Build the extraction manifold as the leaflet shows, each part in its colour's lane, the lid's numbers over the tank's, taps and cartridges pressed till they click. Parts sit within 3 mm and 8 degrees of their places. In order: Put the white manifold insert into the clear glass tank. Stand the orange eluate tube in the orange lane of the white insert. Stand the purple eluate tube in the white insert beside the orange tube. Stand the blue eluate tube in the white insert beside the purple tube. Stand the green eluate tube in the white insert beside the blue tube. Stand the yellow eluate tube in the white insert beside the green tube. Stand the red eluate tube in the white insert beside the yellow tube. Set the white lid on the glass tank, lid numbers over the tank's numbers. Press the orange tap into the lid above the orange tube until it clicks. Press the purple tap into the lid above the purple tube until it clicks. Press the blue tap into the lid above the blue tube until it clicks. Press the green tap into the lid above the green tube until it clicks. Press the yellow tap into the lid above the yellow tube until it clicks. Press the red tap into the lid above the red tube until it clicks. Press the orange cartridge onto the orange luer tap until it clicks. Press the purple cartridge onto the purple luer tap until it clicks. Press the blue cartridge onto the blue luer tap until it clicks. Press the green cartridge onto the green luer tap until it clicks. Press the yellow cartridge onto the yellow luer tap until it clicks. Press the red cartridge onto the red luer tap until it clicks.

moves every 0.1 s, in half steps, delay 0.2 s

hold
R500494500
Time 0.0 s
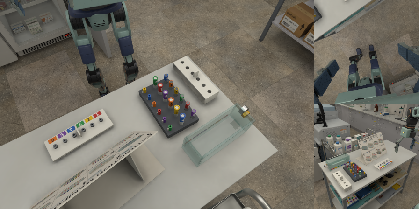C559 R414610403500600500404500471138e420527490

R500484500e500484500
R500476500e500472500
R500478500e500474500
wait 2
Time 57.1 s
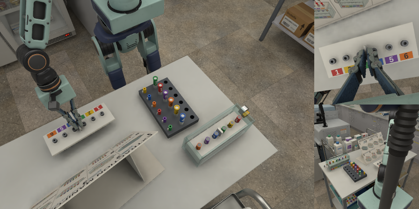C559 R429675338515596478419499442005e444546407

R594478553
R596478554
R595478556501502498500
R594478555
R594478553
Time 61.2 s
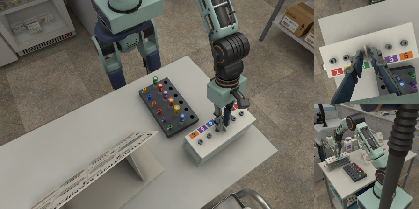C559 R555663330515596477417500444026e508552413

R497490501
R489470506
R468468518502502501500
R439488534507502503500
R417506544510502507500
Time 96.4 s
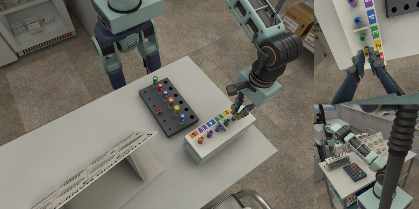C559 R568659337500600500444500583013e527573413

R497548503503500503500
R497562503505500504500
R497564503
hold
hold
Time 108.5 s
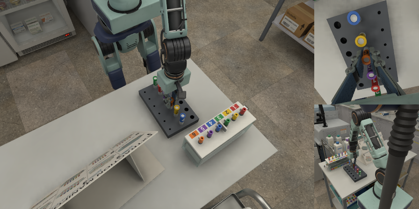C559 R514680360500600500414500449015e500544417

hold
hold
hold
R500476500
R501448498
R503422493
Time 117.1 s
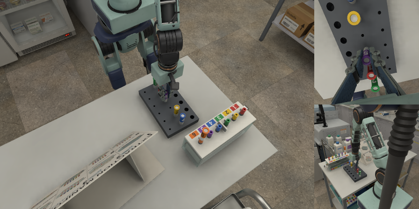C559 R509680369500600500414500449015e498540421

hold
hold
R500496500
R500474500
R502450496500502500500
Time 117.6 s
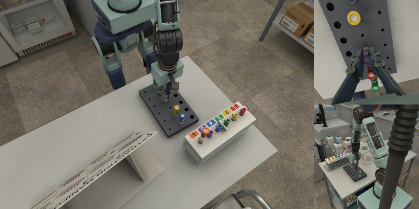C559 R509680369500600500414500449014e498540421

R513434482500510500500
R527428464500524500500
R543440443500544500500
R553456430500560500500
R559466423500572500500
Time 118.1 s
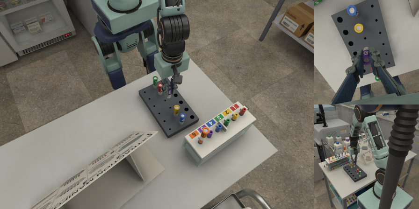C559 R515663361500600500406500466014e498536427

R559468423500578500500
R558470425498580499500
R556470424498580499500
R558468425498578499500
R559466423498576499500
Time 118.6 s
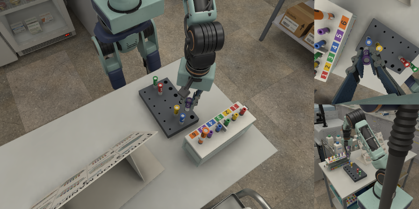C559 R529655343500600500405500530014e508546420

R558468425498566499500
R550472433498554499500
R533488451498536499500
R519502471497518497500
R508506488497506497500
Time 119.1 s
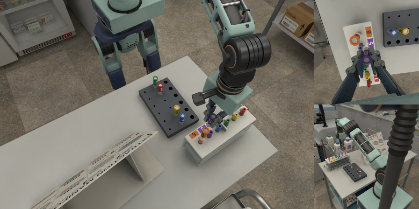C559 R543647323499600501439499579014e515565407

R501502498498502499500
R500500500
hold
hold
R498510499
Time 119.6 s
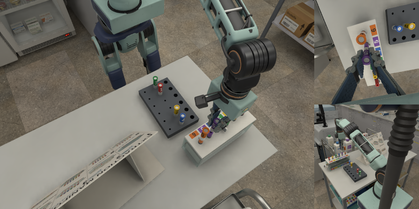C559 R545648321500600499444501583014e515570404

R499520497
R499526497502500501500
R499530502
R498542504504500502500
R499556502
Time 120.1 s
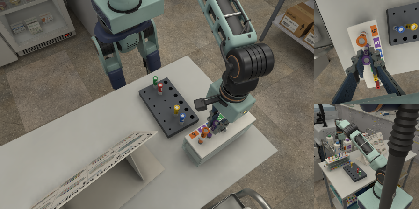C559 R545651321500600499443500582014e516571404

R499556502505500502500
R499544502
R500522500504500502500
R500502500500500500500e506494505
R500498500e508496506
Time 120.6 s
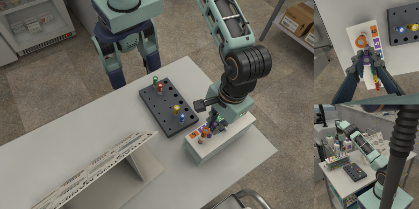C559 R545652321500600500443500582014e516572403

R500496500
hold
hold
hold
R500498500
R500498500500500500520
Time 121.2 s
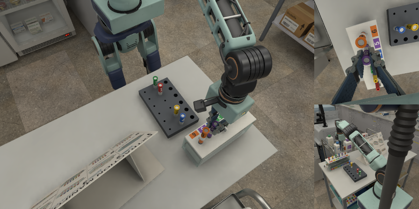C559 R545652321500600499443500582014e517572404

hold
hold
hold
hold
hold
R500486500
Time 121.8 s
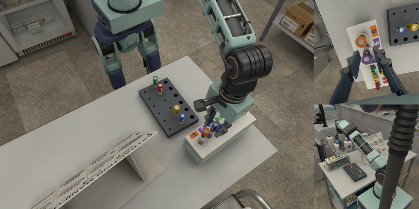C559 R545652321500600499443500582034e517571404

R500458500
R499426502
R497406503
R492418507500494500500
R485454515502484501500
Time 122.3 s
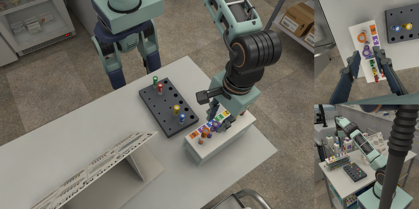C559 R545637321500600499443501582034e514568404

R478494525502462501500
R470532533500436500500
R468556538500420500500
R466564537502414501500
R466566537502414501500
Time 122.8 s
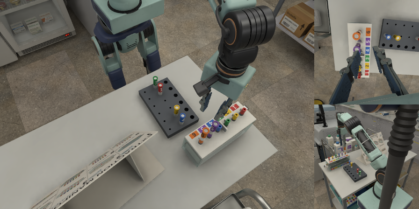C559 R539636327500600499417501556034e512559410

R465570539500412500500
R462570540500412500500
R461576542500414500500
R466574537500430500500
R475564526502456501500
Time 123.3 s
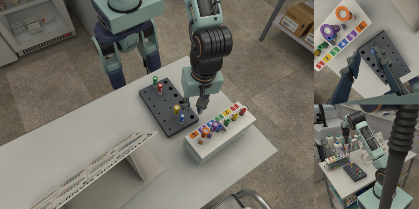C559 R529655338500600500403500477034e507549415

R488542512502480501500e505508494
R496520505500492500500
hold
hold
hold
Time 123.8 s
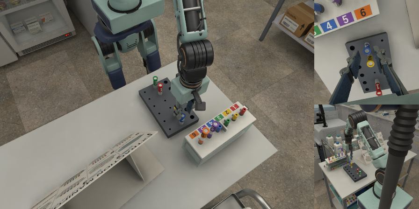C559 R524668343501600500414500449034e505549414

R500526500
R500550500499502502500
R498560499
R498554499500500500466
R498532499500500500500
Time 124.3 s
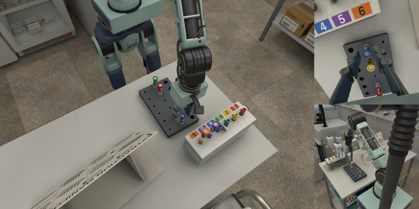C559 R524676343500600500414500450034e507553411

hold
hold
hold
hold
hold
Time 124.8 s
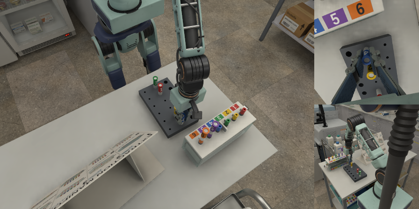C559 R524680343500600500414500450015e507555410

hold
R500496500
R503474497
R511448494500506500500
R529432484500536500500
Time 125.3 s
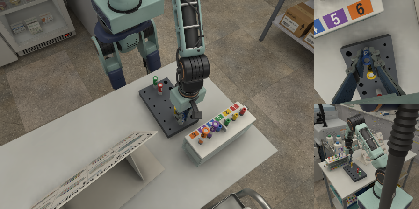C559 R524679343500600500414500450014e507555410

R545430474500566500500
R551438468500580500500
R548446471500582500500
R547452473500582500500
R547450473500584500500
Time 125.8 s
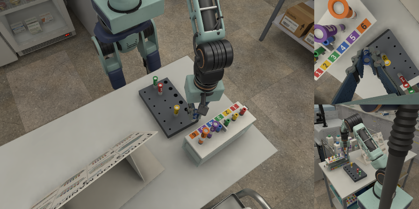C559 R535660336500600500400500505014e513555414

R548450471498584499500
R548448471498582499500
R545454472500574500500
R541468477500560500500
R525496483498536499500
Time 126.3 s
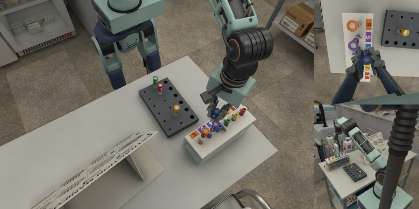C559 R547647329499600500427500568014e518562412

R513520490498514499500
R504518495
hold
R500500500
hold
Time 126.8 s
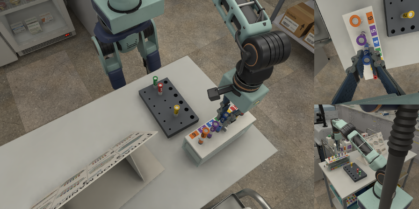C559 R552648326499600500444500583014e520570408

R500502500
R502510501
R502520501
R502526501
R500530500502500501500
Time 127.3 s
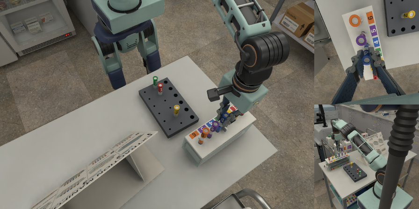C559 R553650326499600499444500583014e520570408

R499544502504500502500
R499556502505500502500
R498548504
R498544504
R501524503504500502500
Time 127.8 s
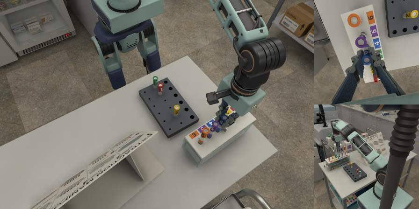C559 R552652326499600499444500583014e520572407

R502504501502500501500
R502498501
hold
R500498500
hold
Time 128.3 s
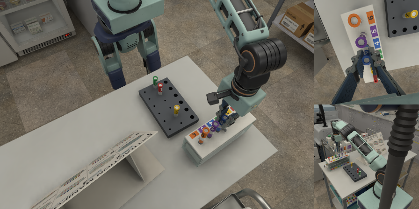C559 R553652326499600500444500583014e520571407

R500498500500500500520
hold
hold
hold
R500496500
R500474500
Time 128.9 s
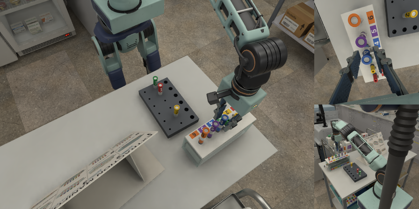C559 R553652326499600500444500583034e520571407

R497448501e498490505
R493432506
R488434517500496500500
R467464534500482500500
R449500554501466498500
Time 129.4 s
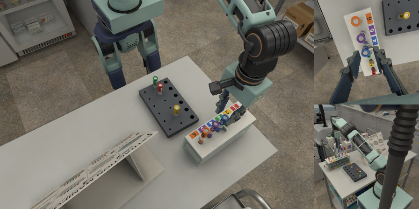C559 R552640327499600500443500582034e519568409

R439524567500456500500
R434536574500448500500
R433540575502442501500
R432540575501440503500
R433540575501438503500
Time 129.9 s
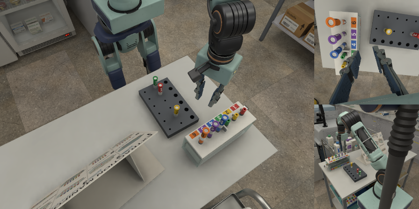C559 R537643344501600499416501555034e514548424

R433540575502438501500
R431540576502436501500
R432540575502436501500
R432540575502440501500
R432538573501444503500
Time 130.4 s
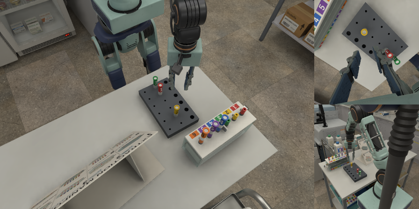C559 R517655366501600499400501492034e498532435

R435538572501450503500
R438538569502458501500
R453534551502472501500
R473528527502484501500
R490518513
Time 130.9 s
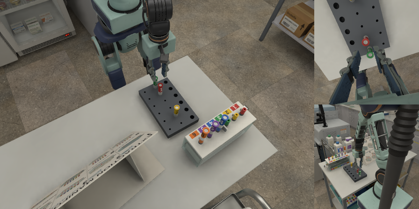C559 R500665385501600499412500452034e488527439

hold
hold
hold
R500524500
R500550500
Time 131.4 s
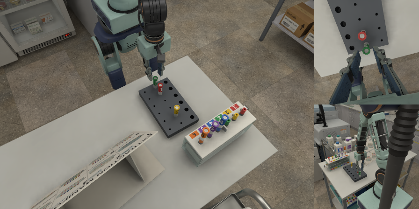C559 R499668386500600500414500449034e488527439

R500558500
R500552500499500502466
R499530502
hold
hold
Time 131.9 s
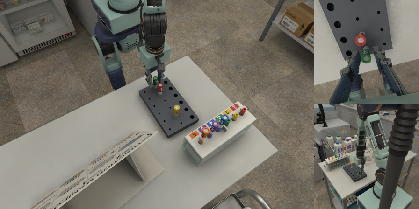C559 R499680386499600500414499449026e493533429

hold
hold
hold
hold
R503496499
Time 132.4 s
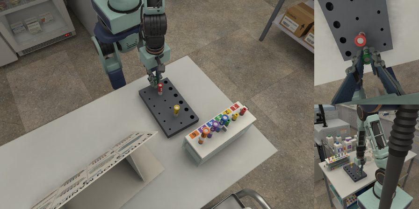C559 R498680386499600500414499449014e493533429

R503474499
R501448498
R504426495
R514416489500504500500
R536432468502518501500
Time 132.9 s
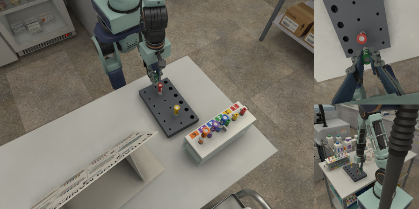C559 R499672386500600499414499449014e491530434

R559454447502536501500e533510499
R573472434502548501500e554524482
R579480432500552500500
R579482430498558499500
R579482430498562499500
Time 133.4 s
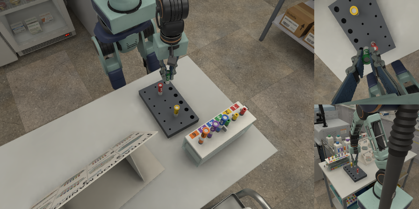C559 R513657374499600501403499476014e494529439

R579482432498564499500
R579482432496564498500
R577482431496564498500
R578482430498564499500
R577482431498560499500
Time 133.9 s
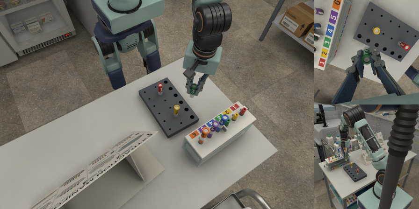C559 R536652353499600500409499540014e513544429

R578480430498556499500
R574482432499548497500
R567486438497540497500
R548496456496526498500
R527504475498514499500
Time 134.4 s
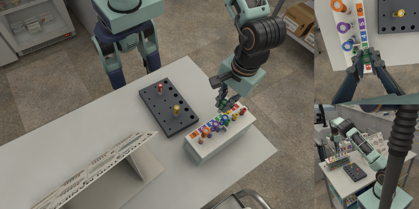C559 R557647335499600501439499579014e523565415

R511506490
hold
hold
hold
R502508501
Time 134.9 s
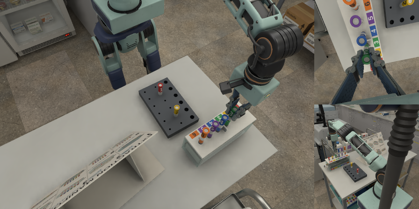C559 R560648332500600500444500583014e523570411

R504518502
R504526502
R500530500502500501500
R499542502
R499554502504500502500
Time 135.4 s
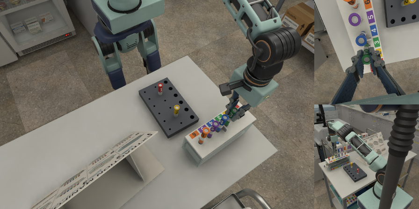C559 R561651332499600500443500582014e524571411

R499548502
R499544502
R500524500
R501504498502500501500
R500498500500500500500
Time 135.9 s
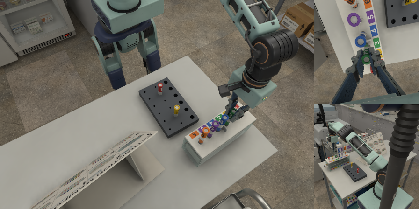C559 R561652332500600500443500582014e524572410

R500498500
hold
hold
hold
R500498500500500500520
hold
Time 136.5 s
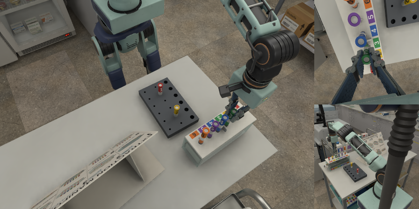C559 R561652332499600500443500582014e524571411

hold
hold
R500496500
R500474500
R499450502
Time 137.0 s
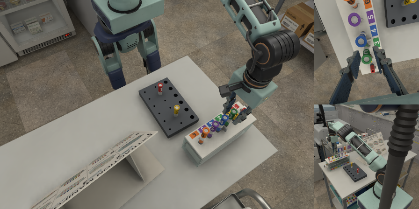C559 R561652332499600500443500582034e524571411

R491432505
R481430509500496500500e493468516
R465460515500474500500e491454529
R453498523500450500500
R439532529500432500500
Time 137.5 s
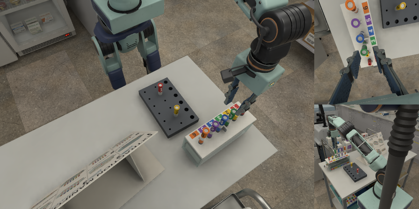C559 R557637334500600500437500577034e521563415

R431550532500422500500
R431556532500418500500
R433556531499418502500
R433556531501418503500
R431556532502418501500
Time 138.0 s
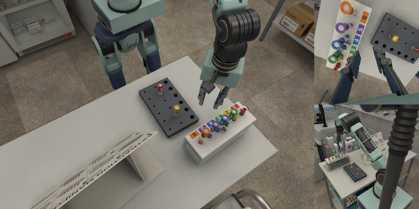C559 R539649342501600499401501517034e513548422

R429558532502424501500
R431558532500432500500
R449552525500452500500
R468538517500474500500
R486522507501488503500
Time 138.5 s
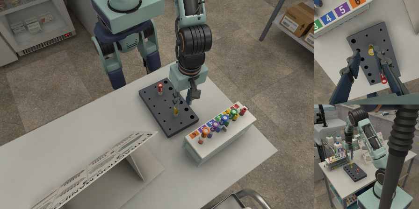C559 R521665351501600499411501454034e503543420

hold
hold
hold
R500524500
R500550500
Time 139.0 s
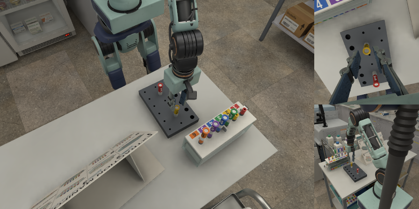C559 R519668352500600500414500449034e503543419

R500560500
R500552500501502498466
R499532502e510516492
R498510499498500499500e508506501
Re501500503
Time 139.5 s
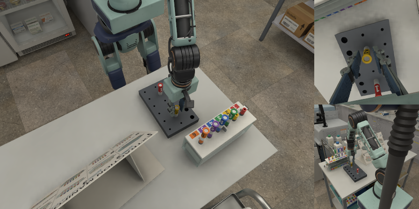C559 R519680352500600500414500450022e506549414

hold
R500500500
R502496501
R504474500
R512448497500504500500
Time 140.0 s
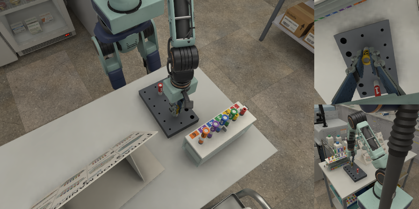C559 R519680352500600500414500450014e506549415

R538432489500524500500
R561428481502548501500
R576430477502564501500
R580434477500574500500
R579436476500578500500
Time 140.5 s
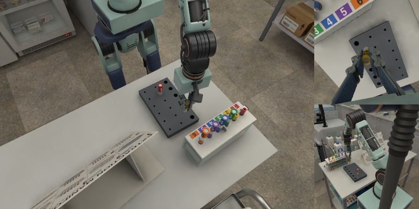C559 R531662348500600500402500479014e510547421

R579436476500580500500
R579438476500582500500
R580438477498582499500
R580442477498580499500
R577452475500572500500
